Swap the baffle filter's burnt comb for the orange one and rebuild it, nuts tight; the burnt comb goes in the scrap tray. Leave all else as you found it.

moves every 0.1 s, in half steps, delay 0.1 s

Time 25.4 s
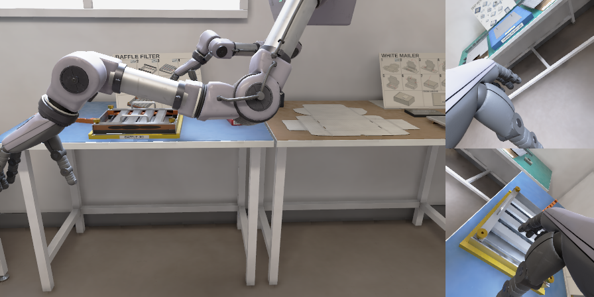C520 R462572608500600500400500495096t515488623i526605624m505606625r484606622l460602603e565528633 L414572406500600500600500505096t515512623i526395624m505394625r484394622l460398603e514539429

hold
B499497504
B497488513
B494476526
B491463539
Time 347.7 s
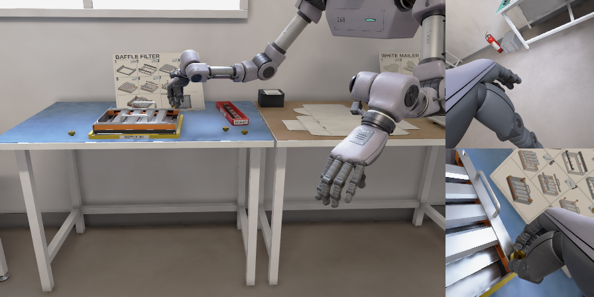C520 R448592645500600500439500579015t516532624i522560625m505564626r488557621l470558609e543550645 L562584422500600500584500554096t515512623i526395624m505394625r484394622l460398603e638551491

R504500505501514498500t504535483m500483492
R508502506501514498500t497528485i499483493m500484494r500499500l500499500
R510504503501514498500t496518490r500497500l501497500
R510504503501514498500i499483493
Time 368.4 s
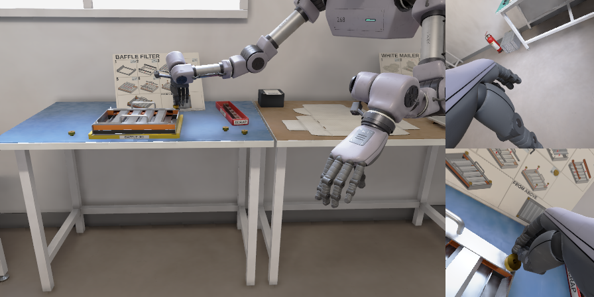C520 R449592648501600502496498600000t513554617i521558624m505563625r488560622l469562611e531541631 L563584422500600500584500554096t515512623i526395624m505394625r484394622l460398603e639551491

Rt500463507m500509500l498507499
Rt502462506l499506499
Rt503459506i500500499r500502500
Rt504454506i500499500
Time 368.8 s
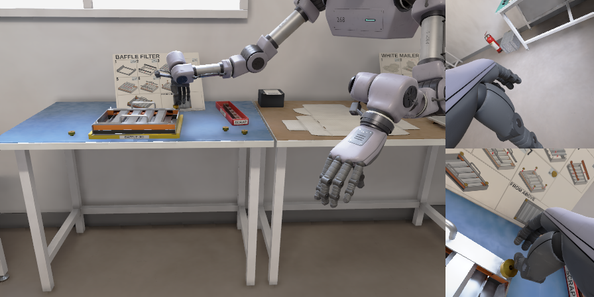C520 R449592651501600503497497600016t515543617i523575626m505574625r487574621l466573609e531541632 L563585423500600500584500554096t515512623i526395624m505394625r484394622l460398603e638551491

Rt504451505
Rt504450504
Rt505450503
Rt505450502
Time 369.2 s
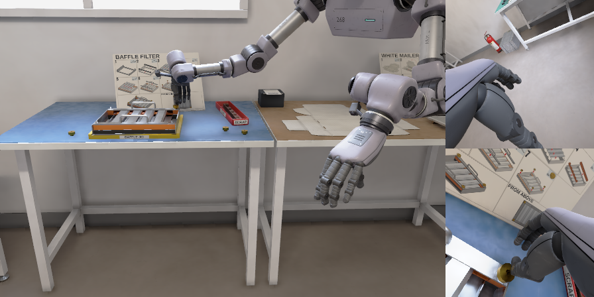C520 R449591652501600504497496600022t515537620i523574626m505574625r487574621l466575609e531541633 L563585424500600501584500554096t515512623i526395624m505394625r484394622l460398603e638551491

Rt506450501
Rt507451501
Rt508452501
Rt508454501
R495512456492492501500t509455501
R493510452492472501500t509456501
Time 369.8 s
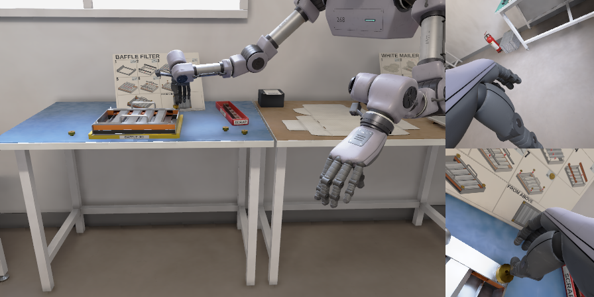C520 R449591652501600504496496600023t516536621i523574626m505574625r487574621l466575609e531541633 L563585424500600501584500554096t515512623i526395624m505394625r484394622l460398603e638551491

R491510448492452501500t509457502
R492508451493432502500t509457502
R493508452493420500500t509456503
R496506455493414500500t508456504
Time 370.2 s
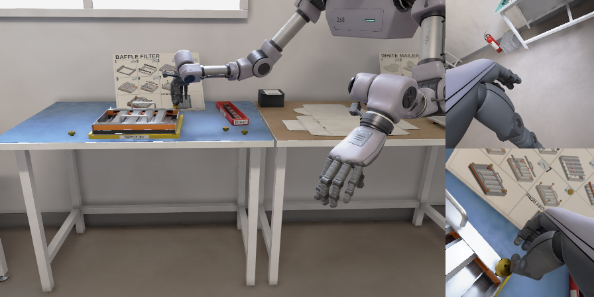C520 R449591651500600503460497592019t517540619i523574626m505574625r487574621l466575609e538547639 L563585424500600501584500554096t515512623i526395624m505394625r484394622l460398603e638551491

R499506454493414500500t508456504
R504506455493414500500t509457504
R507506458491414498500
R511508458491414498500t510459504
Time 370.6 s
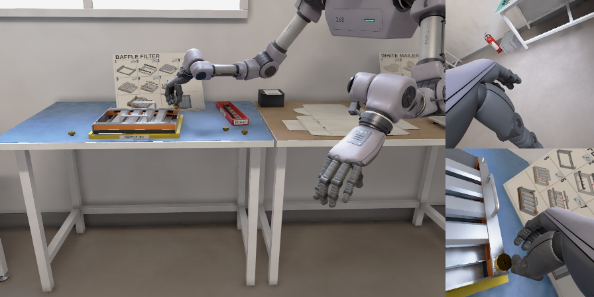C520 R447591651500600504415498553020t516539619i523574626m505574625r487574621l466575609e547550654 L562585424500600501584500554096t515512623i526395624m505394625r484394622l460398603e638551491

R513512462493424500500t511463503
R508510486497456500500t501495500
Rt492514501
Rt491517501
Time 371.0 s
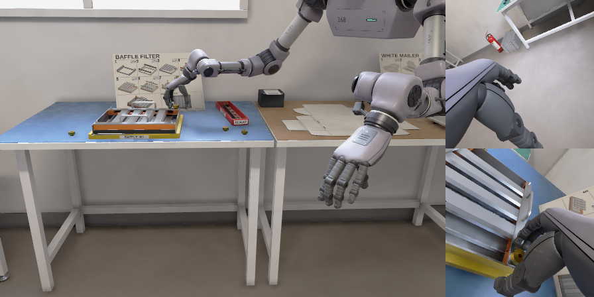C520 R448592645500600501401500512056t523503624i523574626m505574625r487574621l466575609e551548666 L563584421500600500584500554096t515512623i526395624m505394625r484394622l460398603e639551491

Rt494513500
Rt497506500
Rt499500500i500498500m500499500l500499500
Rt499502500i500495500m500496500r500496500l501495500
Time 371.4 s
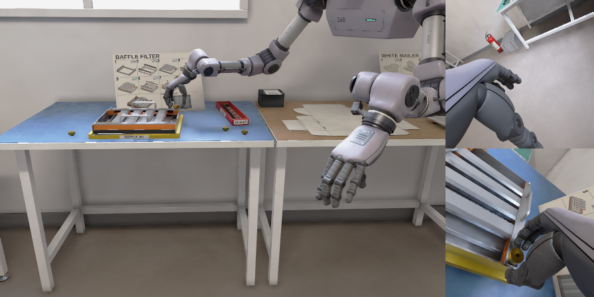C520 R449592645500600500401500512040t515519624i523574626m505574625r487574621l466575609e551547668 L563584422500600500584500554096t515512623i526395624m505394625r484394622l460398603e639551491

Rt500505500i499494500m500495500l501494500
Ri499494500m500495500r500496500l501495500
Rt500505500i499494500m500495500r500496500l501495500
Rt500504500i499494500m500495500r500496500l501495500
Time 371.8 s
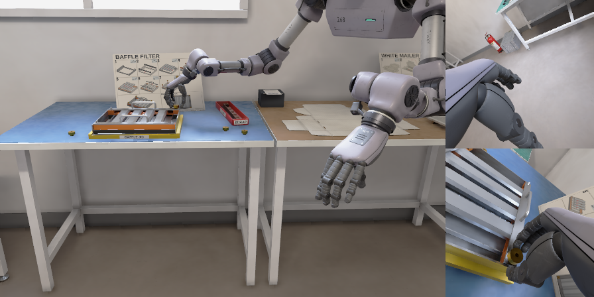C520 R448592645500600500401500512030t515523624i522567626m505569625r487570621l467569609e551547668 L563584422500600500584500554096t515512623i526395624m505394625r484394622l460398603e638551491

Rt500504500i499494500m500495500r500496500
Rt500505500i500498499m500495500r500496500l501496500
Rt500505500i500499499m500495500r500496500l501496500
Rt499500500m500495500r500496500l501496500
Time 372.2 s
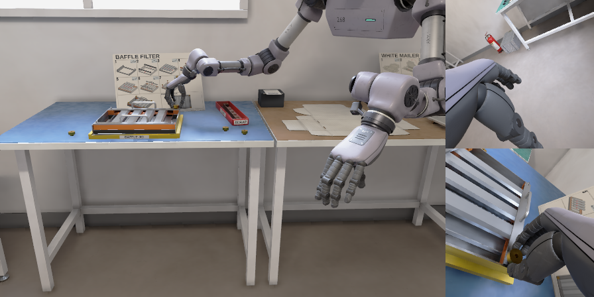C520 R448592646500600500401500512021t515527625i522564626m505562625r488565621l468564609e551547668 L562584422500600500584500554096t515512623i526395624m505394625r484394622l460398603e638551491

Rt500499500m500495500r500496500l501496500
Rt501511497i499493498m500498499r501494500l501496500
Rt503526492i499486496m500494497r501494500
R501500498t503531488i499484494m500493495
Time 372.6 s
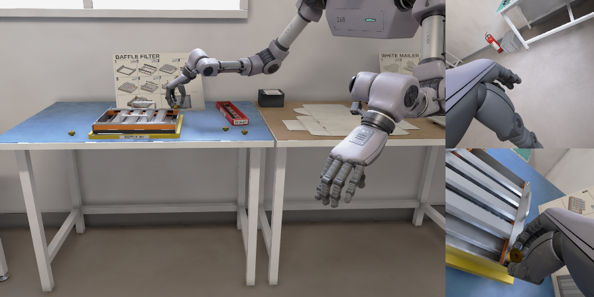C520 R448592646500600500401500512018t515528624i522563625m505560626r488559621l469559609e551547668 L562584422500600500584500554096t515512623i526395624m505394625r484394622l460398603e638551491

Ri499483494m500492496
R498500499500506500500t504531487i498480493m500491496l500499500
R498498499500516500500t505535485i498478492m500490496
R498498499500528500500t506538481i498476490m500489495
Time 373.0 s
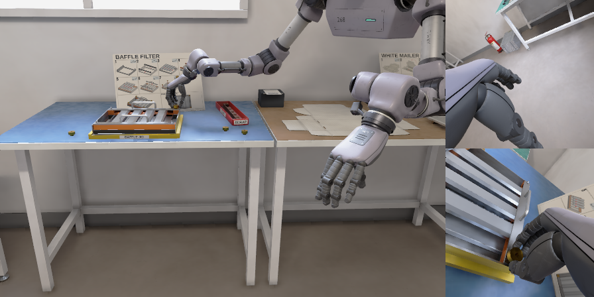C520 R449592646500600500401500516016t514531624i522564626m505559625r488556621l470557609e551548667 L563584422500600500584500554096t515512623i526395624m505394625r484394622l460398603e638551491

R498500499500534500500
R497500500500538500500
R497498500500540500500m500488495
R497498500500542500500
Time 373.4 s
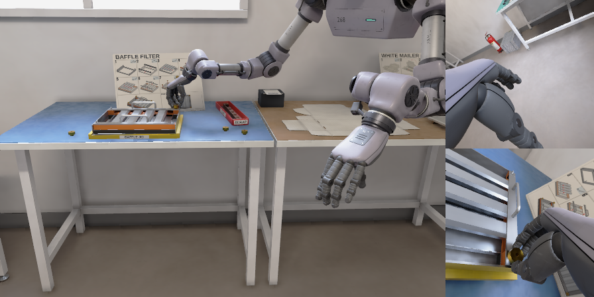C520 R449592645500600499408500539014t510532623i522563625m505560625r488556621l470557609e550550661 L563584422500600500584500554096t515512623i526395624m505394625r484394622l460398603e638551491

R496500502502542501500t512537482
R497498500503542500500
R497498500501540498500t516537482m500487494
R496498499500532500500
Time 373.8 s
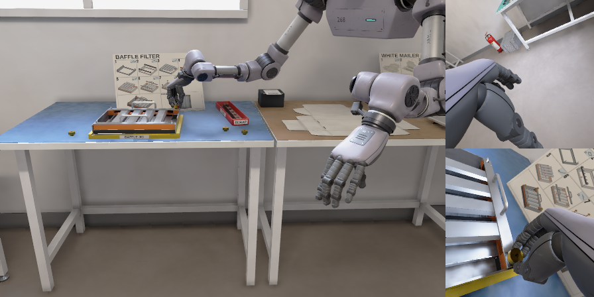C520 R449592646500600500423500564011t508533623i522562625m505557624r488556621l470557609e548551652 L563584422500600500584500554096t515512623i526395624m505394625r484394622l460398603e638551491

R494498495500524500500t515537481i498477490m500494497
R492498494500516500500
R491496496499514502500t515536481i498476489m500498499
R491496496499514502500
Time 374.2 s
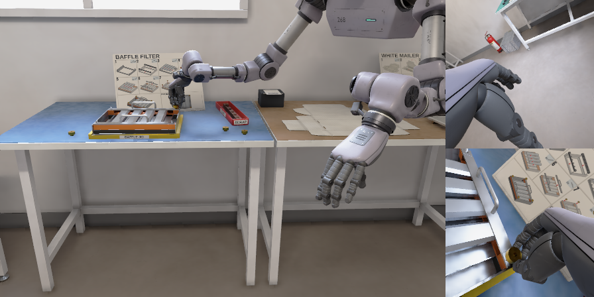C520 R449593646501600500435500576008t509534623i522562625m505553623r488556621l470557609e545551647 L563584422500600500584500554096t515512623i526395624m505394625r484394622l460398603e638551491

R489496494499514502500
R487496490499520502500t514532483m500498498
R486496492499530502500
R486494492499538502500
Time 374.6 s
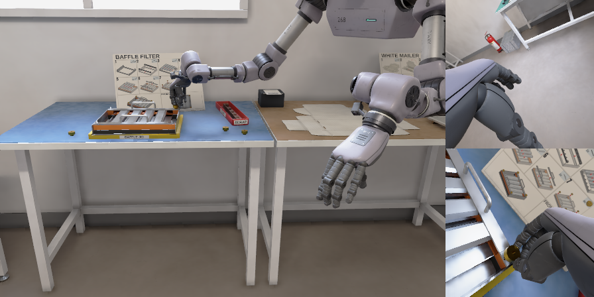C520 R450593647501600500445500584004t511537622i522562625m505550621r488556621l470557609e543550645 L563584422500600500584500554096t515512623i526395624m505394625r484394622l460398603e638551491

R486494492499540502500t509532483i498479491m500499500
R486494492499540502500t510534483i498477491m500497500r500499500l500499500
R483494492500540503500r500497500l501497500
R485492494500540503500t512530484i498477491m500494498r500496500
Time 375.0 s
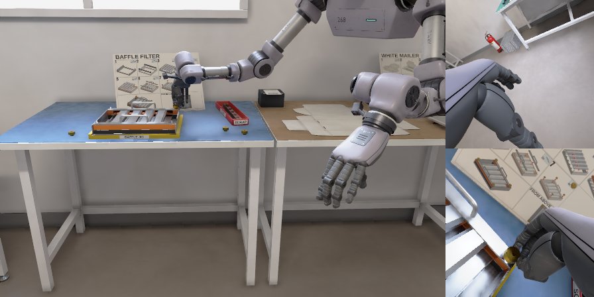C520 R450593647501600500472500596000t507542620i522559624m505552622r488556621l470556609e538547638 L563584422500600500584500554096t515512623i526395624m505394625r484394622l460398603e638551491

R484492491499540502500l501497500
R483492490499528502500t512529485i498479491m500491497r500498500
R483492490499512502500
Rm500490496r500498500l500499500
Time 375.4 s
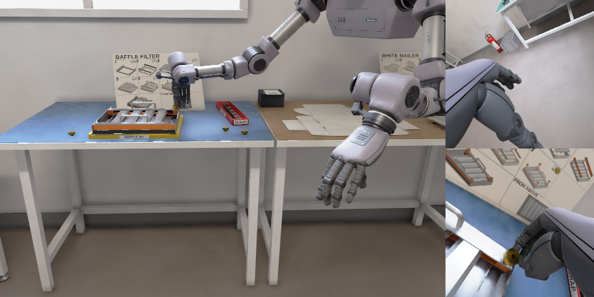C520 R450593647501600501495499600000t506546619i521556624m505555624r489552621l471553609e532542632 L563584422500600500584500554096t515512623i526395624m505394625r484394622l460398603e638551491

Ri498480491m500486494r500498500l500498500
R496500495500500500500t509519489m500483492r500498500l501497500
R499500494i498481491r500498500
Rm500482492
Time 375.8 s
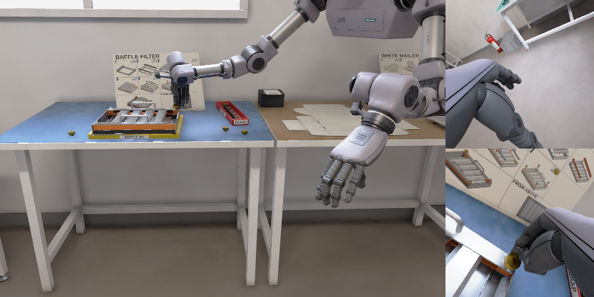C520 R449593648501600502496498600000t511555617i521552624m505559627r489550621l471551609e531541631 L563584422500600500584500554096t515512623i526395624m505394625r484394622l460398603e638551491

Rt508519488i498482491r500498500l500499500
Rm500481491
R498500496500500500500i498481491l500499500
hold
R499500494
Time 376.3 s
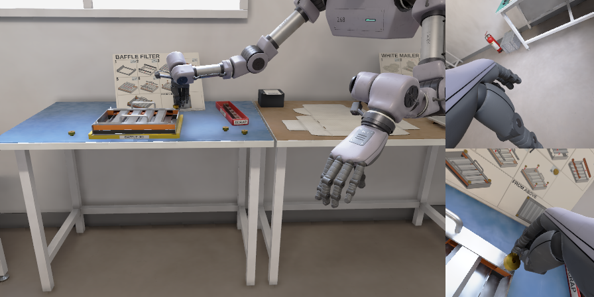C520 R449593648501600502496498600000t511555617i521551624m505559628r489548622l471549609e531541632 L563584422500600500584500554096t515512623i526395624m505394625r484394622l460398603e638551491

Rt508520487m500481491
Ri499483492
Rt507512492i499489495m500486493r500503501l499503501
Rt503491501i501506500m500501497r499510501l498511501
Rt499470505i502519502m500516499r498521501l496521501
Rt499466505i502521502m500515499r498524501l495522500
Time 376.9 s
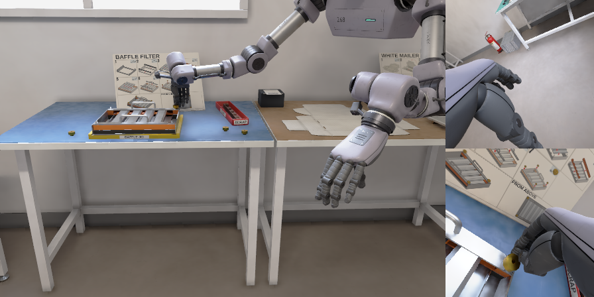C520 R449593648501600502496498600000t511553616i521552624m505559626r489554622l470556610e531541632 L563584422500600500584500554096t515512623i526395624m505394625r484394622l460398603e638551491

Rt500464507i502520502m500513499r499515499l497514499
Rt502463507m500504499r499508499l499507499
Rt505461506i500504500
Rt507458506
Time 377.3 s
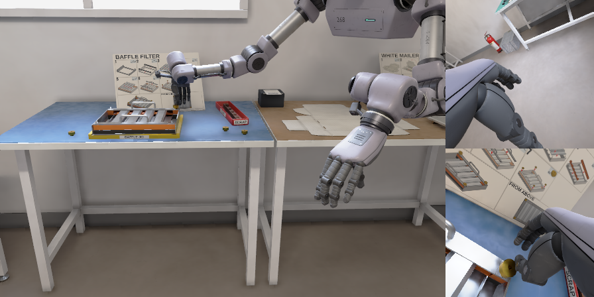C520 R449592651501600503497497600019t512541618i523575626m505574625r487574622l466574610e532541633 L563585423500600500584500554096t515512623i526395624m505394625r484394622l460398603e638551491

Rt508457505
Rt510458505
Rt510457504
Rt511455503
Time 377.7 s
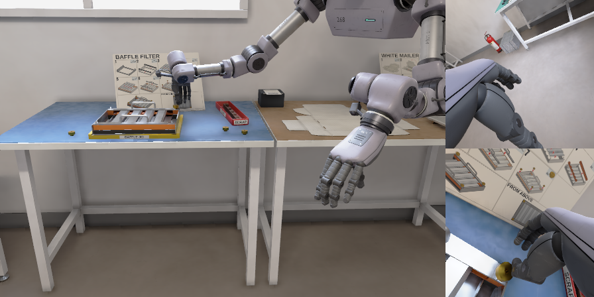C520 R450591652501600504497496600024t514535620i523575626m505574626r487575622l466575610e532542633 L563585423500600500584500554096t515512623i526395624m505394625r484394622l460398603e638551491

Rt511451501i500499499
Rt511449500
Rt511450500
Rt511453500
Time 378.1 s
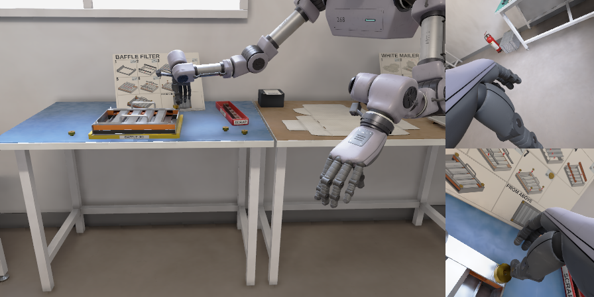C520 R450591653501600504496496600026t514533622i523574625m505574626r487575622l466575610e532542634 L563585424500600501584500554096t515512623i526395624m505394625r484394622l460398603e638551491

Rt511455499
R492514457493490502500t511456499
R489512452492472501500t511457500
R487510448492450501500t511458501
R488508449492432501500t511459501
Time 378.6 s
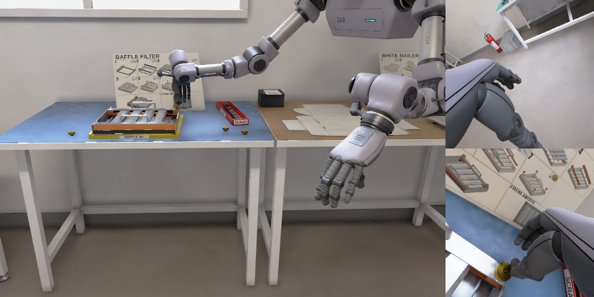C520 R450591652501600503488497599024t514535621i523574625m505574626r487575622l466575610e534543635 L563585424500600501584500554096t515512623i526395624m505394625r484394622l460398603e638551491

R492508451492422501500t511458502
R494508455494414501500t511459502
R497510458494414501500t511460502
R502516461493416500500t513465502
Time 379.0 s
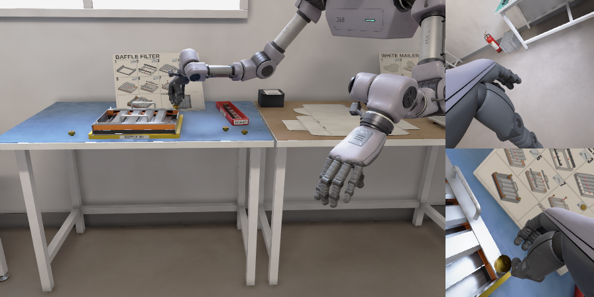C520 R448590650500600503438498579027t513532621i523574625m505574626r487575622l466575610e543550647 L563585424500600501584500554096t515512623i526395624m505394625r484394622l460398603e638551491

R504510488497418500500t500499501
R501498508499416502500t492516502
R500496507499428502500t491518501
R501498498499460502500t495513500
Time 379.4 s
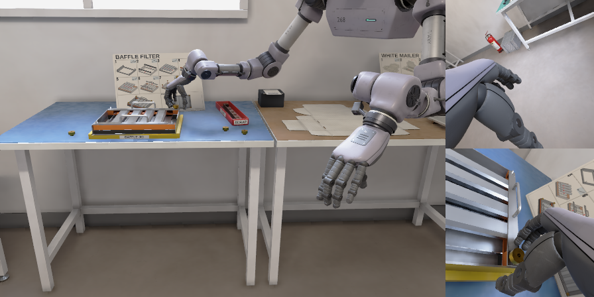C520 R448592645500600501404500529053t520506625i523574625m505574626r487575622l466575610e550550662 L563584422500600500584500554096t515512623i526395624m505394625r484394622l460398603e639551491

hold
R501502498498498499500
hold
hold
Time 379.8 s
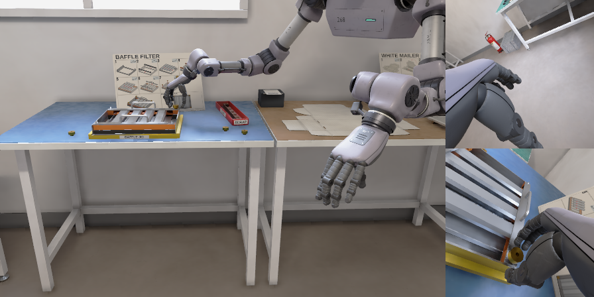C520 R449592645500600500401500512040t516519625i523574625m505574626r487575622l466575610e551547668 L563584422500600500584500554096t515512623i526395624m505394625r484394622l460398603e639551491

hold
R500500500
hold
R498500499
hold
